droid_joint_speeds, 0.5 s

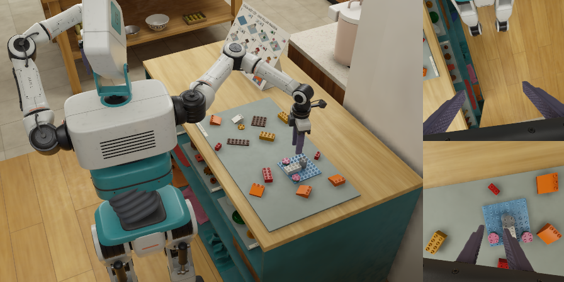R joints 97 43 98 102 88 76 -43, 33 -654 893, 0 -1 -100, -98 20 0, 42. L joints 128 6 -100 72 -53 97 -115, 440 -6 1171, 0 0 -100, 0 100 0, 128. Torso joints 372. Base. Camera -1179 69 2165, 71 -22 -67, -32 -95 -3

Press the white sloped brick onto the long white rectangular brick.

[-0.02, -0.66, 0.14, 0.21, 0.03, -0.08, 0.22, 0.67, 0.00, 0.00, 0.00, -0.01, 0.00, 0.01, 0.00, 0.00, -0.004, 0.000, 0.000, 0.000]
